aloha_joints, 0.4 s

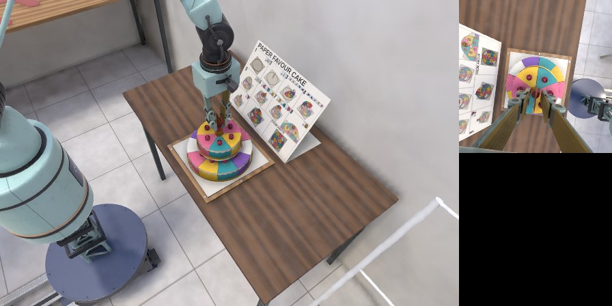R joints 17 35 123 -1 22 73, 629 -189 202, 0 0 -100, -100 0 0, 29. Torso joints 201. Base. Camera 265 -797 971, 33 49 -80, 83 -56 0
[0.303, 0.606, 2.145, -0.012, 0.390, 1.282, 0.17, 0.201, 0.000, 0.000, 0.000]

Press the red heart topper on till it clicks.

[0.303, 0.618, 2.148, -0.012, 0.373, 1.282, 0.17, 0.201, 0.000, 0.000, 0.000]
